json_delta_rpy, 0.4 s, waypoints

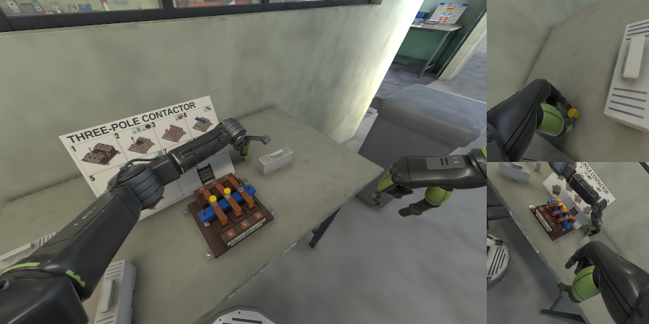R 336 -277 211, 0 0 -100, 43 90 0, 18, tips 15 24 124, 15 70 125, 6 44 74, -10 40 66, -21 39 60. L 665 55 22, 0 2 -100, -99 13 0, 5, tips 15 -31 124, 16 -60 126, 7 -44 67, -10 -40 59, -21 -40 54. Base. Camera 105 5 535, 72 7 -70, 9 -100 0

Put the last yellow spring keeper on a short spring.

{"right": {"position": {"x": -0.7, "y": 0.3, "z": 0.6}, "rotation": {"roll": -0.1, "pitch": 0.0, "yaw": 0.0}, "thumb": {"thumb_x": 0.1, "thumb_y": -0.1, "thumb_z": 0.0}, "index": {"index_x": -0.3, "index_y": -0.8, "index_z": -0.1}, "middle": {"middle_x": -0.4, "middle_y": 0.2, "middle_z": -0.4}, "ring": {"ring_x": 0.0, "ring_y": 0.1, "ring_z": 0.0}, "little": {"little_x": 0.3, "little_y": -0.1, "little_z": 0.0}}, "left": {"position": {"x": -59.1, "y": -22.5, "z": 67.3}, "rotation": {"roll": 0.1, "pitch": -0.1, "yaw": -9.2}, "grip": 0.00, "thumb": {"thumb_x": 1.0, "thumb_y": -6.9, "thumb_z": -1.9}, "index": {"index_x": 1.1, "index_y": 7.7, "index_z": -2.2}, "middle": {"middle_x": 0.0, "middle_y": 0.1, "middle_z": -1.6}, "ring": {"ring_x": -0.1, "ring_y": -0.8, "ring_z": -0.9}, "little": {"little_x": 0.4, "little_y": -1.0, "little_z": -1.0}}}
